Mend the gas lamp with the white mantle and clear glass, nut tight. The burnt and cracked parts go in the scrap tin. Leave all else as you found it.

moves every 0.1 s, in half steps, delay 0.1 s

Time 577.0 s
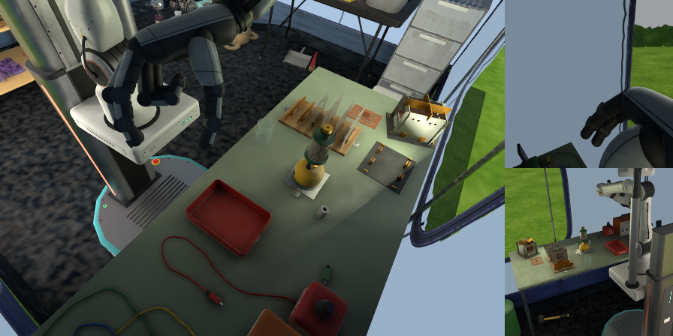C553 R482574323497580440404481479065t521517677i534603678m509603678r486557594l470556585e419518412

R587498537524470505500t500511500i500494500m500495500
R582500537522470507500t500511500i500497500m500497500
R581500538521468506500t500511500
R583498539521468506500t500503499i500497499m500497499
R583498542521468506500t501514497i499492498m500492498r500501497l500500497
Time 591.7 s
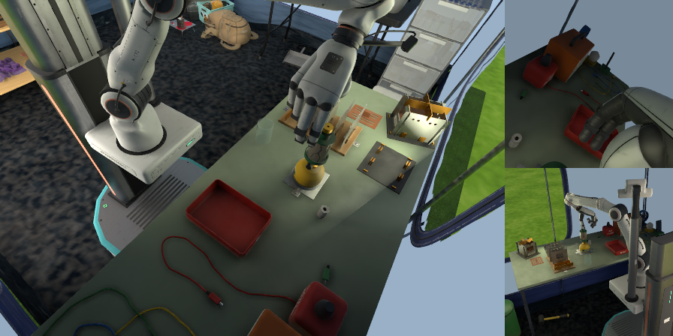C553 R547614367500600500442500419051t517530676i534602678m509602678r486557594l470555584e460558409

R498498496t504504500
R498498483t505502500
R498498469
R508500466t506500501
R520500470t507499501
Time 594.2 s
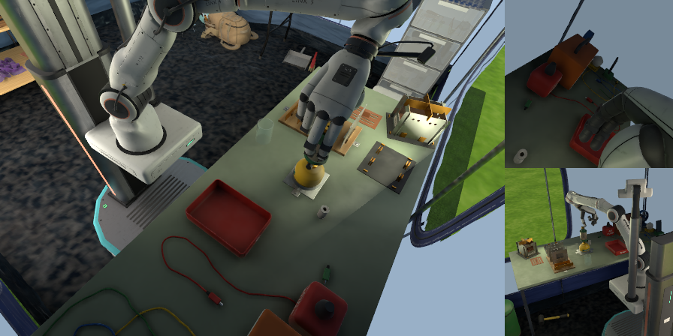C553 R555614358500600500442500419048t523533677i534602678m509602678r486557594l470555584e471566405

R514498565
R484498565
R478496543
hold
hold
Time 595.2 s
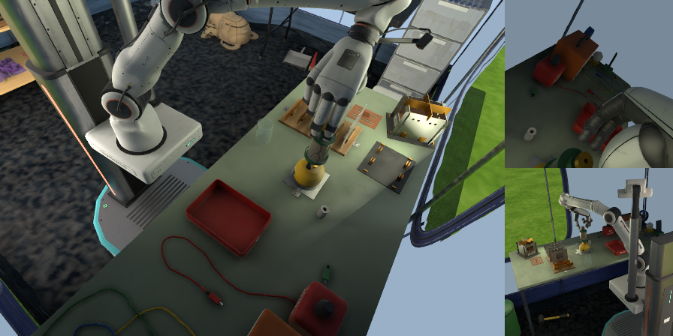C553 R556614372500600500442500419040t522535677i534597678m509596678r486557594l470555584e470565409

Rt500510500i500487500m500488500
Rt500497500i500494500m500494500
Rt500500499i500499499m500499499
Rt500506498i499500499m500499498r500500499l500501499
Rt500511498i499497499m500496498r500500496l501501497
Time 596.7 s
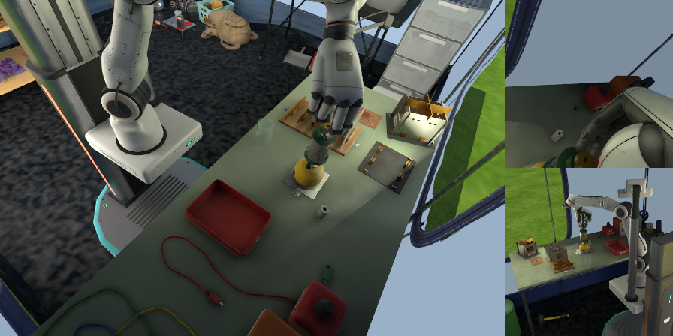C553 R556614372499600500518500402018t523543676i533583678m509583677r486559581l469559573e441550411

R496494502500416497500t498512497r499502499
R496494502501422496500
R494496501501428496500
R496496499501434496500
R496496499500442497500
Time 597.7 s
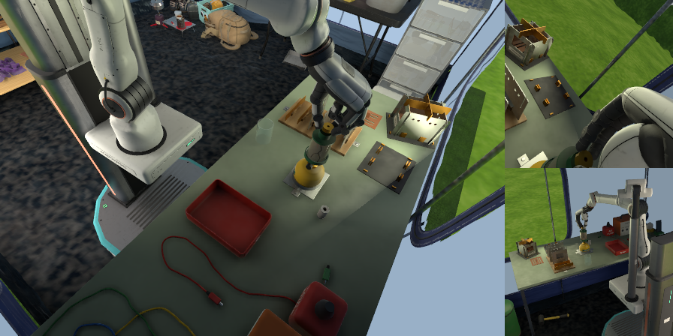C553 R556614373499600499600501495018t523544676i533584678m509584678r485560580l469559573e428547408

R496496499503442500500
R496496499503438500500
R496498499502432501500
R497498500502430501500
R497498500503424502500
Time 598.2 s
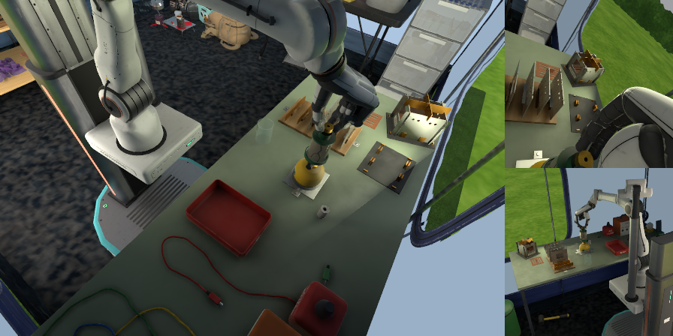C553 R556614373500600499585500553019t522544676i533583678m509584678r486561580l469559573e440551400

R496498502503418502500
R496500502503420502500
R496500502502426504500
R496500502500430503500
R498498503502450504500
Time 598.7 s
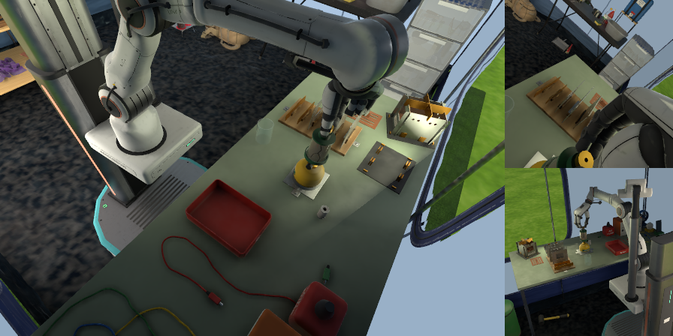C553 R556614373501600499535500594019t521543676i533583677m509584678r486561580l469559573e461563389

R498496503502476504500
Ri500496498
R496496502
hold
Ri499498499
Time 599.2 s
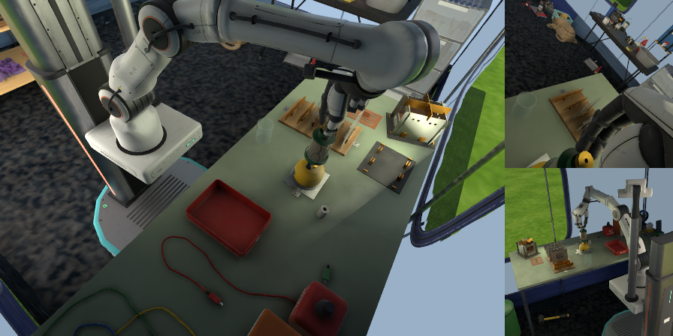C553 R556613373500600500518500598018t521543676i534582677m509584678r486561580l469559573e465567387

hold
R497490500
R498478503
R495464506500506500500
R493456512500512500500
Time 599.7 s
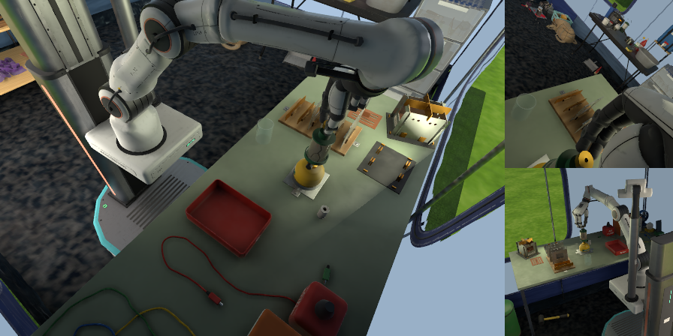C553 R556609374499600500520500598019t521543676i533583677m509584678r486561580l469559573e465567387

R490454523500520500500
R489462532500530500500
R488468536500536497500
R487474538500536497500
R487480538501536498500
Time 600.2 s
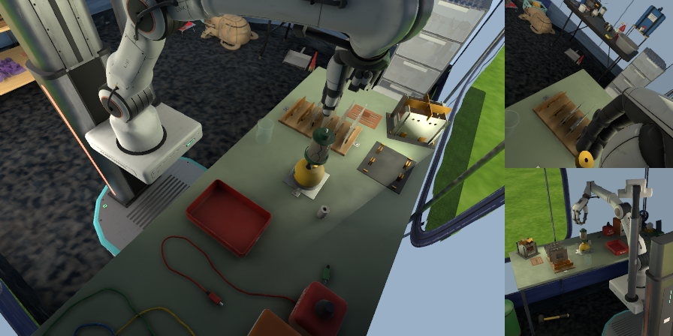C553 R554600382499600500546500589019t521543676i533583677m509584678r486561580l469559573e453557395

R488486536500538497500
R488492533500538497500
R488496533500536497500t501511498i500497500m499493497
R488504529500536497500
R488508529500536497500
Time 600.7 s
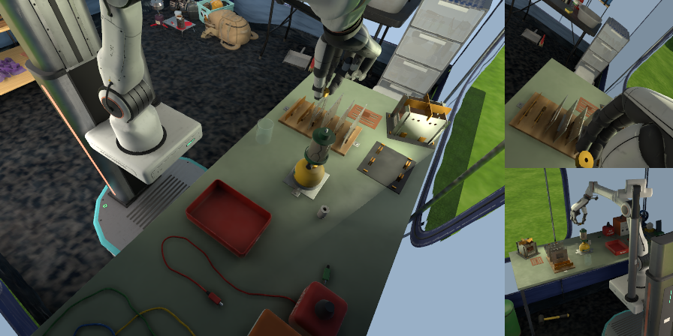C553 R551599391499600500571501570018t522544676i534583677m509584678r486561580l469559573e437549404

R490512527500538497500
R491516526500538497500
R489520524500536497500
R490526523500536497500
R492530521500536497500
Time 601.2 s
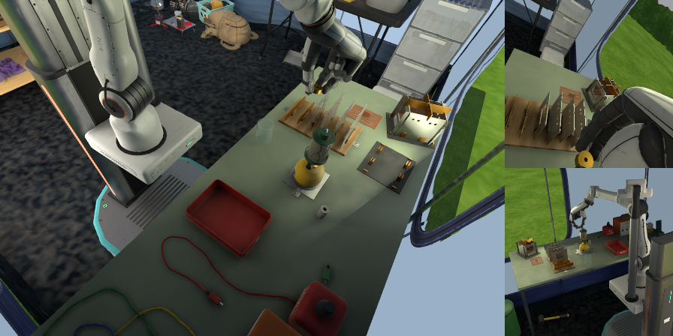C553 R549605398500600501593500538018t522544677i534583678m508584678r486561580l469559573e422546411

R492534521498536499500
R493538520498538499500
R494540518500536497500
R492544517500536497500
R494548515498536499500
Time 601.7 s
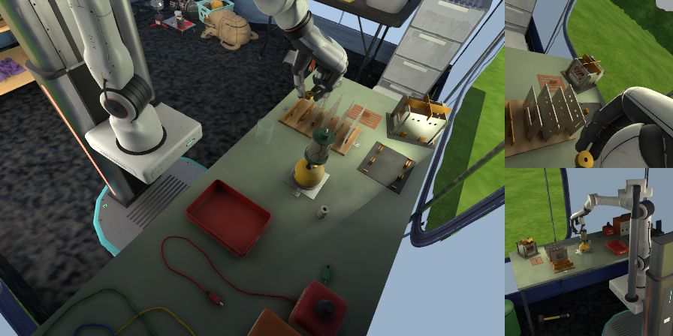C553 R548615403500600501600500506018t522544677i534583678m508584678r486561580l469559573e413546414

R495552514500536500500
R495556514500536500500
R495560514500536500500
R496562512498536499500
R494566511498538499500
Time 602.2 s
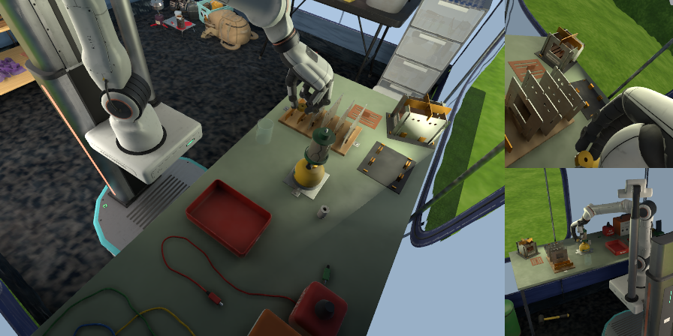C553 R546630407500600501596500472018t522544677i534583678m508584678r486561580l469559573e413546414

R496566509500536500500
R497570508500536500500
R497576508500538500500
R496580509500536500500
R496586509500534500500
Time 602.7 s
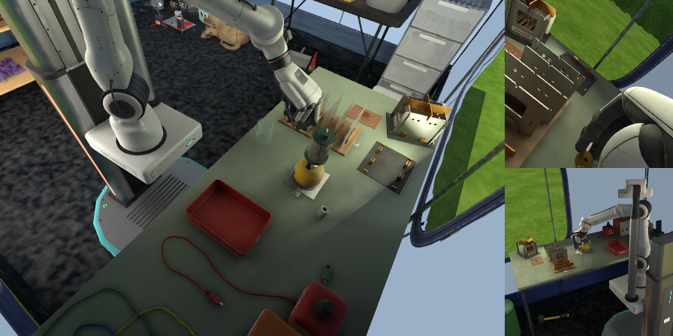C553 R546650409500600500580500440018t522544677i534583678m508584678r486561580l469559573e423546415

R496578505500528500500
R498562503500516500500
R499542502
R498526499
R497512498
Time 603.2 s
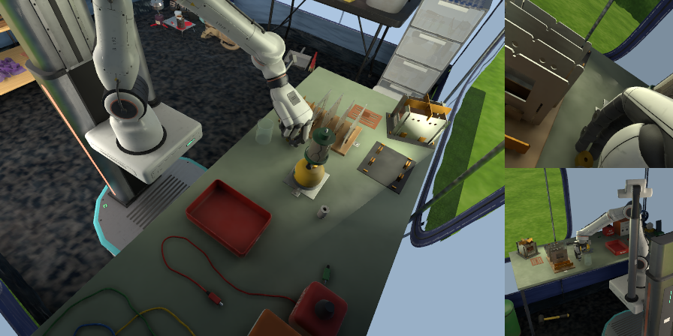C553 R545668411500600500569500428018t522544677i534583678m508584678r486561580l469559573e433548417

hold
Rt499510497i499496498
R498500499500502500500
hold
Ri499496499
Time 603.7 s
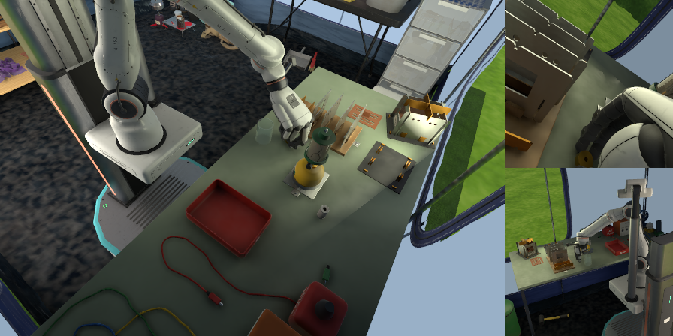C553 R545668410500600500568500427018t522544676i534583677m508584678r486561580l469559573e434548417

Rt500505499i500498500m500497499
Rt501500500i501500500m500501500
R498498499t500499500i500501500
Rt500498500i499502500m500501500
R498496499t500497500i499502500m500502500
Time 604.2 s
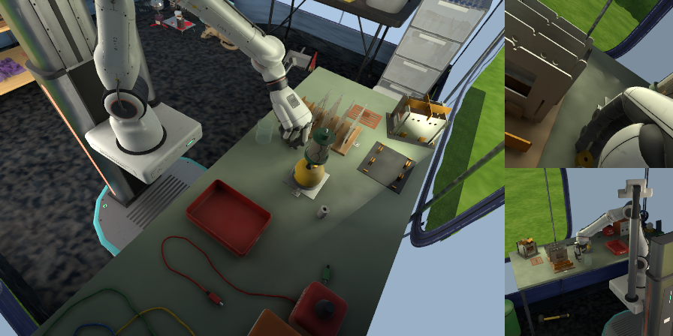C553 R545668410500600500568500427021t522543676i534584678m508586678r486561580l469559573e434548417

Rt500496500i500503500m500503500
R497488500t500492500i500510500m500511500r500500504l501498505
R497478500t499491500i500513500m500513500r500499506l500498504
R498460496501502498500t499495500r500495507l501497505
R500442490504506495500r500497507l501499506
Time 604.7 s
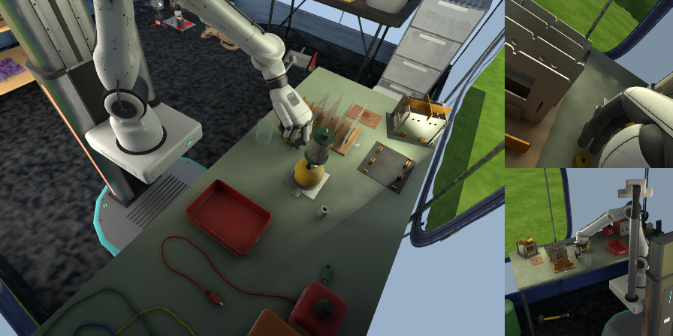C553 R545665411500600500568500427043t521533676i534597678m508598678r486560585l469557577e431547416

R502424484506514492500i500502500r500501505l501499505
R502408477510520487500r500501505l501500505
R503402472511526486500
R504404471512528484500
R504406471510528483500r500499501
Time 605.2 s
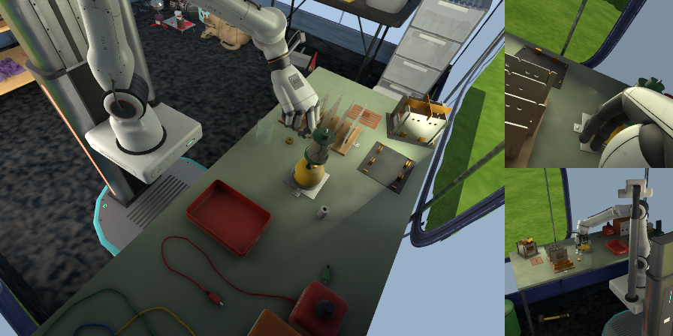C553 R547643406512599507554499416046t521533676i534600678m508600678r486558593l470555584e419546414

R502410471510528483500
R500416470508528483500
R500420470506528482500
R498426469506528482500
R498428466504528481500
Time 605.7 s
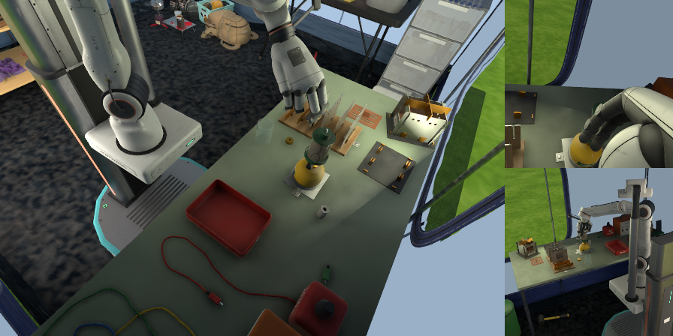C553 R549617397533594510528500404046t521533676i534600678m508600678r486557594l470556584e412546414

R498436466503528480500
R496446465503528480500
R493454462502530481500
R493466460502530481500
R490484457499528482500
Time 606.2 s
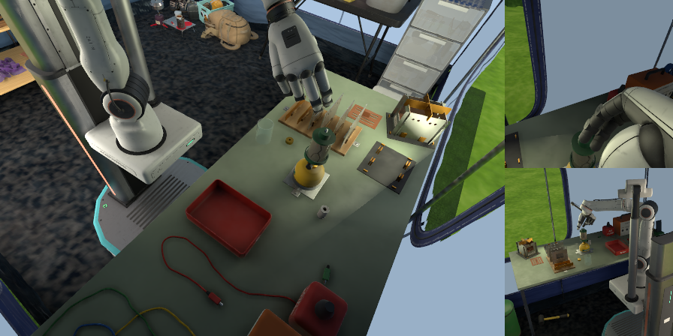C553 R549602387552586500500500400046t521533676i534600678m508600678r486557594l470556584e409546413

R486502452497528480500
R488522453498526483500
R495538456497522488500
R504538468498514493500
R509530482
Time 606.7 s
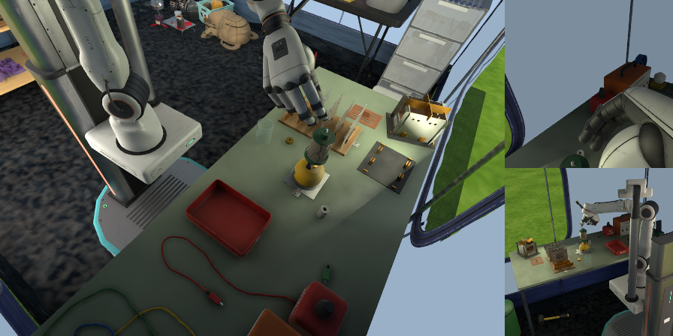C553 R548607375561578487480500402046t521533676i534600678m508600678r486557594l470556584e410546414

R508516493500502500500
R501506498
hold
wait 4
R500500500
hold
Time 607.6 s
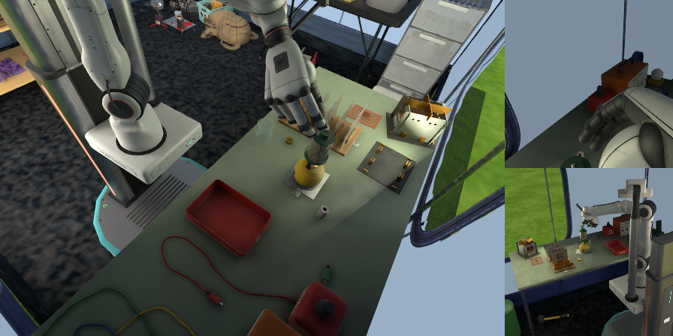C553 R549610373561578486478500402046t521533676i534600678m508600678r486557594l470556584e412546414

hold
R498498499m501500500
Rt500498500i500503501m500498499
Rt500487502i498516503m499483489
Rt500470503i495533503m498468467
Rt501466501i493539499m500470447
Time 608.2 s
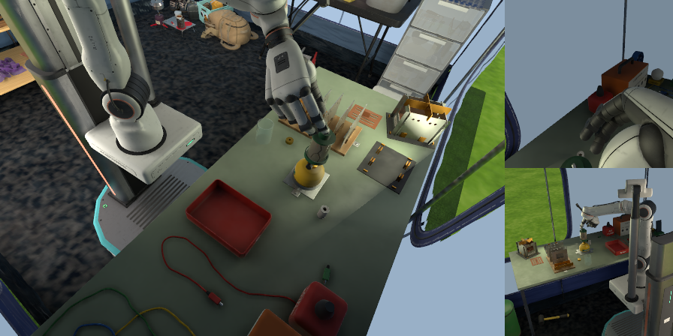C553 R549610373561578486478500402069t521510680i530628682m506572652r486557594l470556584e412546414

Rt500467496i492528495m503485448
Rt500481496i493514496m502494466
Rm500498486
Rm500498494
Rt500501500i499499500
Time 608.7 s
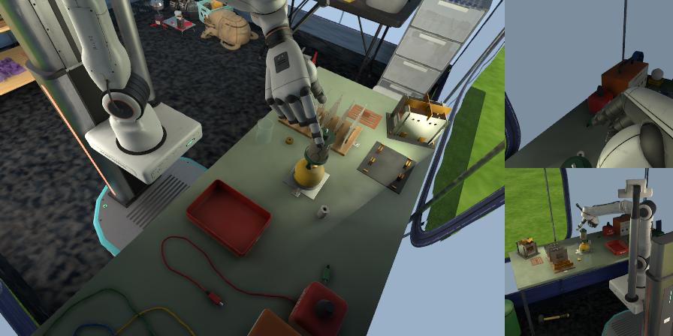C553 R549610373561578486478500402098t521485675i522647677m509562606r486557594l470556584e412546414

R501504498t500507501i499494501m500500499
R505514496t500512501i500490501
R512524494t500515501i500491500
R518532493t500512500i500493499
R519532494t500511500i500492499
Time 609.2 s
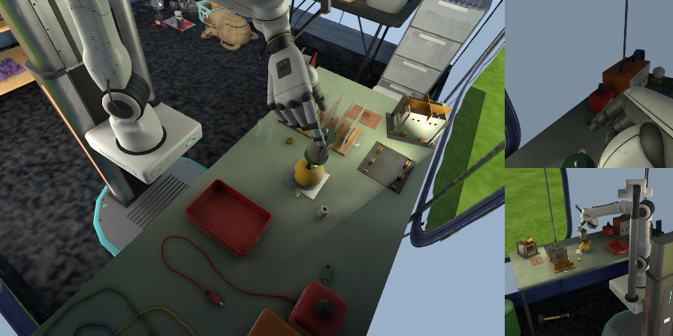C553 R552615373561578486478500402074t521502677i521632678m509562606r486557594l470556584e416546414

R515526496t500511500i500490500
R507512498t500512500i500489500
Rt500510500i500488500
Rt500509500i500489500
R498498499t500509500i500489500
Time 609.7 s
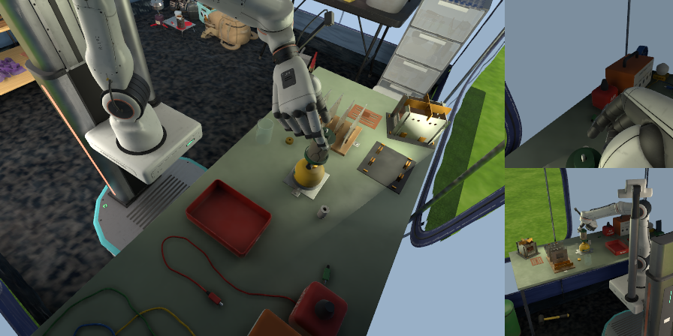C553 R555619372561578486478500402046t521520677i521613678m509562606r486557594l470556584e419546414

Rt500509500i500488500
Rt500509500i500489500
Rt500510500i500487500
Rt500510500i500487500
Rt500511500i500487500
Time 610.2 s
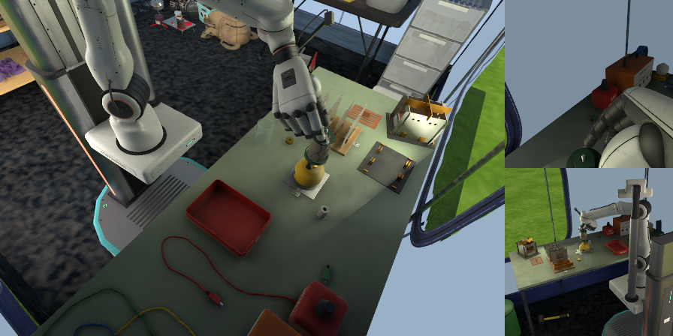C553 R555619372561578486478500402023t521534677i522595679m509562606r486557594l470556584e419546414

Rt500511500i500493500
Rt500511500i501493500
Rt500501499i501494498m500500499r500500499
Rt500505497i501488496m500500496r500500496l500501497
Rt501511495i502483494m500499495l501500496
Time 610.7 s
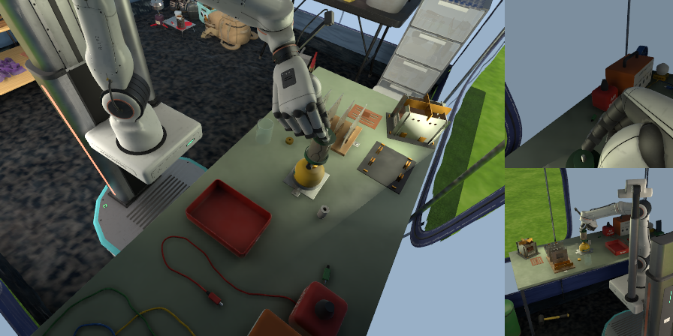C553 R555619372561578486478500402013t521540676i522588678m509562603r486557591l470556582e419546414

Rt501513496i502485495m500500495r500500496l501501496
Rt501514497i502485496m500500495r500500496l501501496
R499490502m500500496r500500496
R497480500m500500496r500501496l500501497
R497460500t502513497i503484495m500500496r500501496l500501497
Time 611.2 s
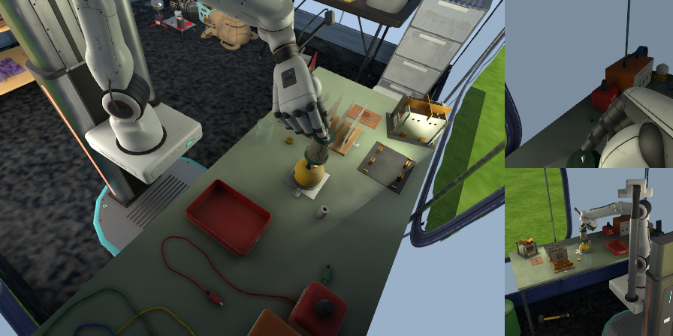C553 R555618372561578486478500402012t521541676i522588678m509562597r486557586l470557577e419546414

R494440501m500500496r499501496l500501497
R482440504498504499500m500500496r499501496l500501497
R464460508500508500500m500500496l500501497
R442484514500512500500m500501497r500502498
R421508519500516500500
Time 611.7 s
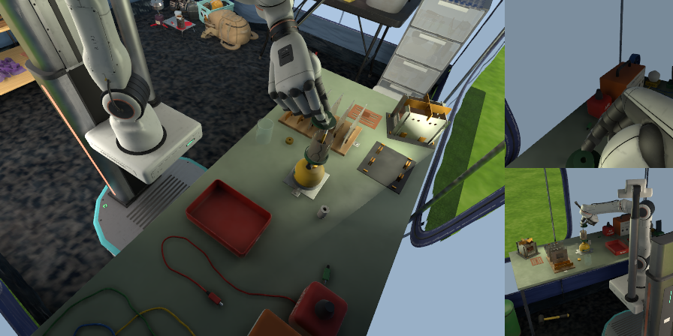C553 R547606374561578483473500404013t521541676i523587678m509563590r486559580l469559573e411546414

R417534521500516500500
R424558518500514500500m500501499r499502499
R439580515502512501500
R454592511502510501500
R466602509502508501500
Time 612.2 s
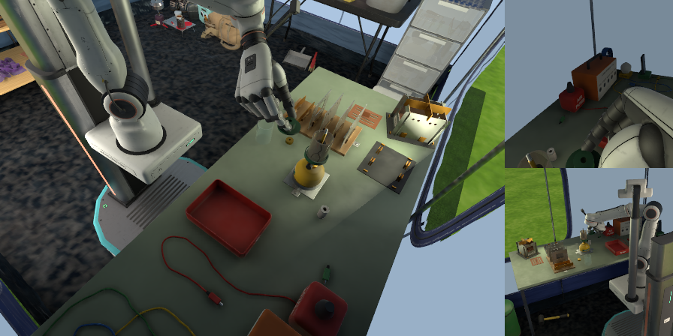C553 R528626378559577475461500408014t521541676i523587678m509564589r485561579l469559572e403547412

R476602505
R482604504500502503500
R486606502500502503500
R492600501502502501500t503514496
R494598501
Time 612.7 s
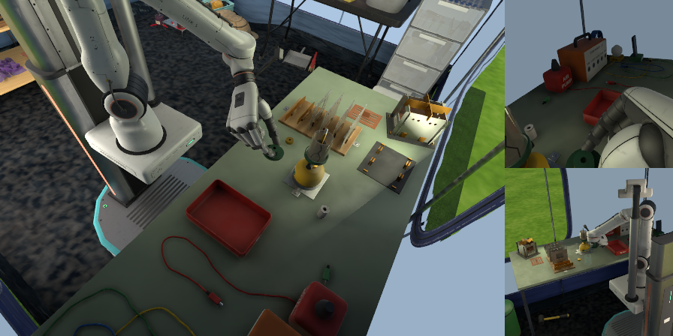C553 R524654379558577473458500409014t522541676i523587678m509564589r485561579l469559572e415546414

R494582501
R496562499
R497542500
R497526500
R497512500
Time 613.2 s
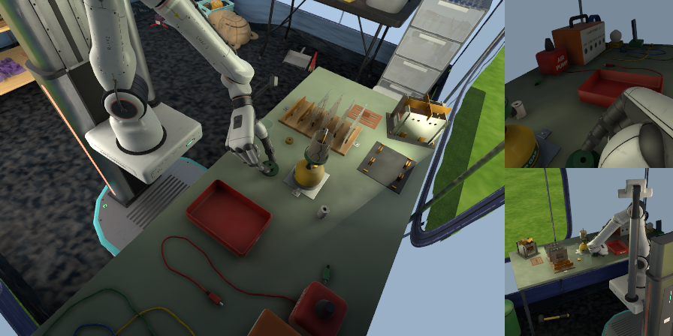C553 R524667379558577473458500409014t523540676i523587678m509564589r485561579l469559572e427547416

R498502499
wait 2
Rt500510498i501490497
R498500499t500503499i500497499
Rt500499500i500501500
R497498500t500499500i500501500
Rt500498500i500502500
R497496500t500498500i500502500
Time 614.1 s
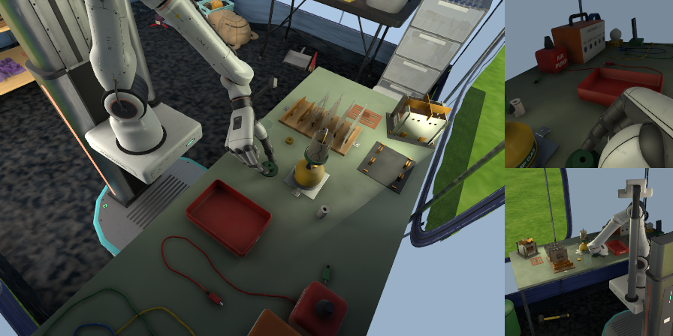C553 R524667379558577473458500409017t523538676i523589678m509564589r485561579l469559572e427547416

R492488501t500494500i500508500m500500503r500499502l500499502
R488476503t499489500i499514500m500497506r500498506l500498505
R496458502500498500500t499485501i499517500m500498511r500498504
R508440499500494500500t499483501i499517500m499498510r500498508l501498507
R526422492500492497500t499488500i499513500m499500508r500500506l501500505
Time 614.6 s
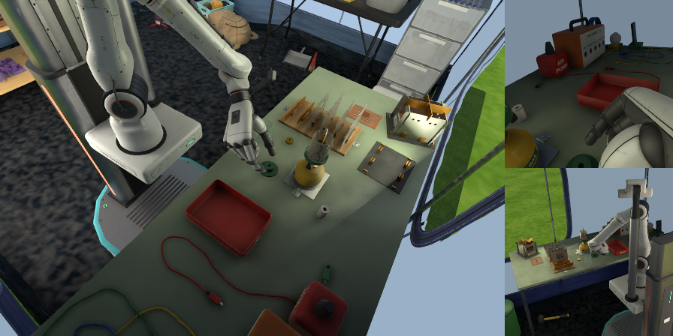C553 R523659380558577475460500408043t522521677i522609678m509561600r486558586l469557578e418546414

R541412486498490496500t500495500i500507500m500500505r500500505l500501504
R550410483498490496500r500500503l501500502
R553412482498490496500t500501500r500500503
R557414480498488496500r500499502l501499501
R558418479498488496500r500499502l501499501
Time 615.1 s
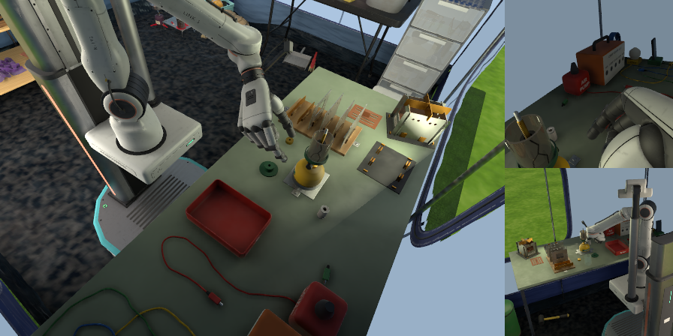C553 R539633376563576481471500404051t521517677i522616678m509561605r486558593l470556583e411546413

R558428479498490496500l501499502
R559442481498490496500
R549474484498492496500
R538502489
R525518494500498497500
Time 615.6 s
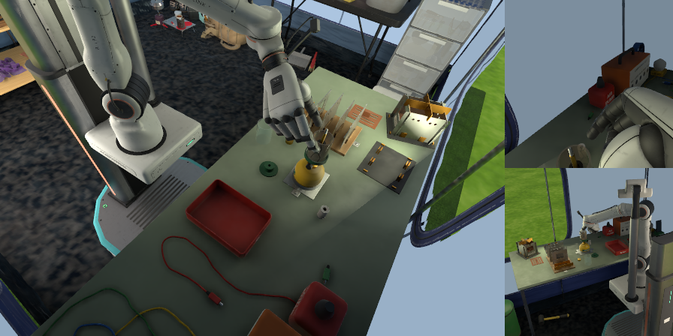C553 R553624372565575485478500402051t521517677i522616678m509561605r486557594l470555585e417546414

R515520496
R504514498
hold
hold
hold
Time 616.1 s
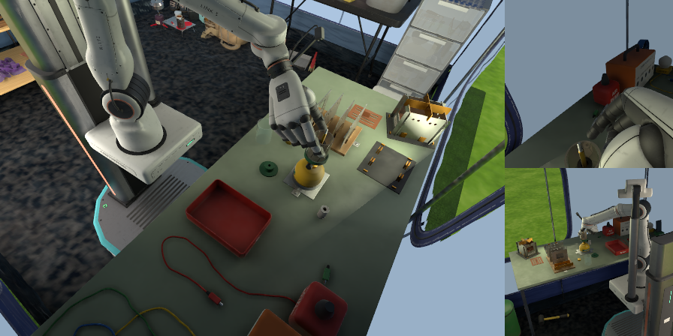C553 R554627372566574485478500402051t521517677i522616678m509561605r486557594l470555585e420546414

Rt500503500i500498500
Rt500508500i500492500
Rt500512500i500488500
Rt500511500i500488500
Rt500510500i500488500
Rt500508500i500494500
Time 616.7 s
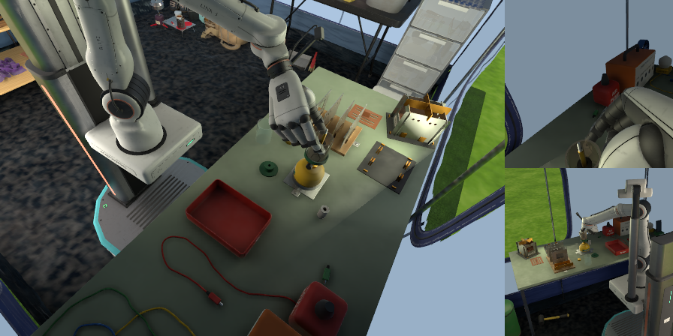C553 R554627372566574485478500402032t521529677i521603679m509561605r486557594l470555585e420546414

Rt500501499i500496499r500500499l500500499
Rt501505498i501492498m500500496r500500496l500501497
R498498499t501509498i502488497l501500496
R498486499t501511498i501490498m500500495r500500496l501501496
R498470499t501513498i501489498m500500495r500500496l501501496
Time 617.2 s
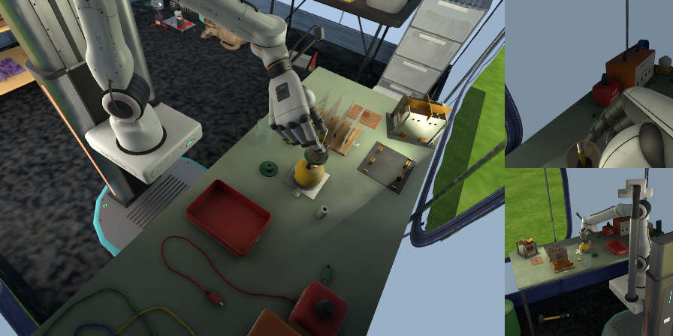C553 R554626372565574485478500402031t521528676i522600678m509561601r486557590l470556581e419546414

R497448498r500500496
R497428498m500500496r500501496l501501497
R498414499m500500496r500501496l500501497
R498412499
R497412498m500500496r500501496l500501497
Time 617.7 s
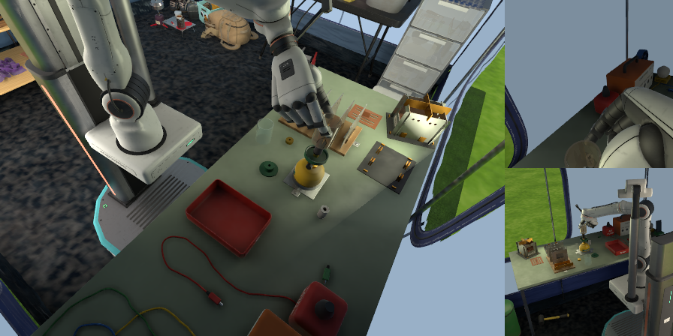C553 R554607372565574485478500402031t521529676i522601678m509562594r486558584l470558575e414546414

R494418495500502500500
R480440487498508499500m500501497r499501497l500501498
R465466476498512499500
R449498462500518500500m500502498r499502499
R437524451500522500500
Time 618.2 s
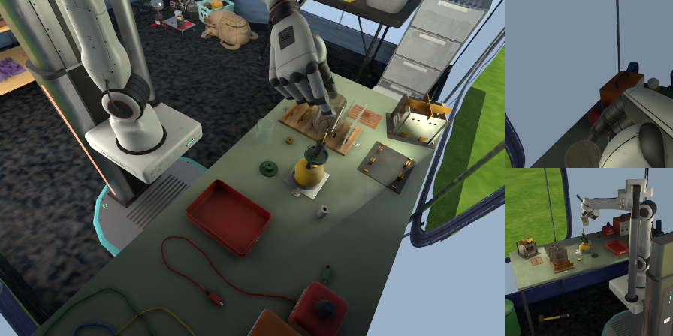C553 R545595365563574478468500405032t521529676i522601678m509564589r485560580l469559573e410546414

R429544447498524499500
R428556449500524500500
R433560450500524500500
R433564450500524500500
R434564451499524502500
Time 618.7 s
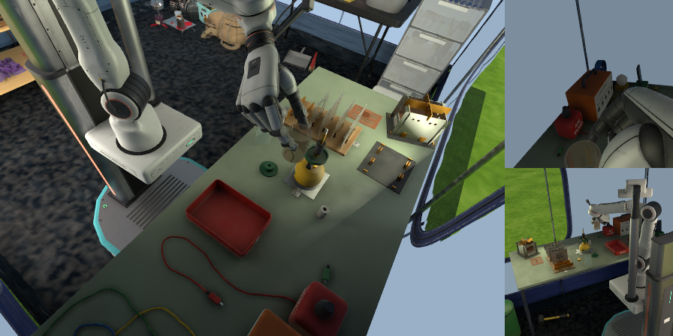C553 R528609351559574467450500413032t521529676i522601678m509564589r485560580l469559573e403547415

R434564451499524502500
R434566451500524503500
R434566451502524501500
R438566453500524500500
R439568455499524502500
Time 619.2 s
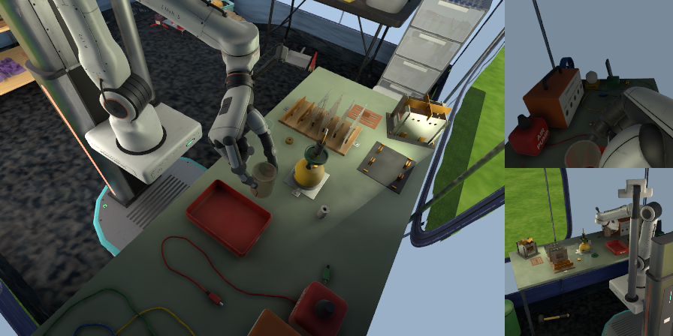C553 R510627337550574455433501426032t521529676i522601678m509564589r485560580l469559573e404547416

R447566458499520502500
R458560466499516502500
R471548478502512501500
R484532491
R494514498
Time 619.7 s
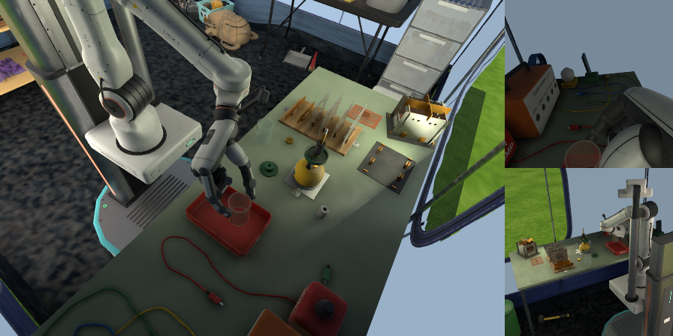C553 R500642329544574449424500435032t521529676i522601678m509564589r485560580l469559573e410546415

R498502499499502502500
R500498500
hold
hold
hold
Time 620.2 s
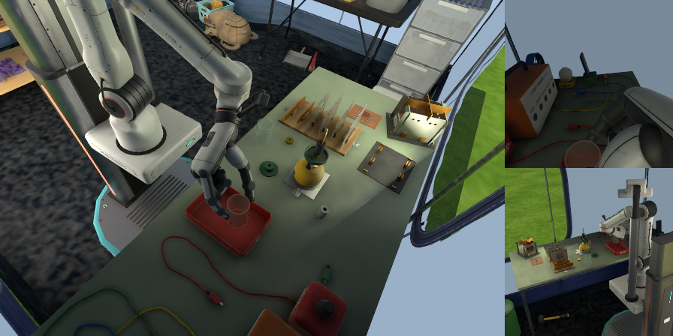C553 R500642329543574448424500436032t521529676i522601678m509564589r485560580l469559573e411546415

R498508499
R498520499
R497536500
R497548500
R497546500
R500536500
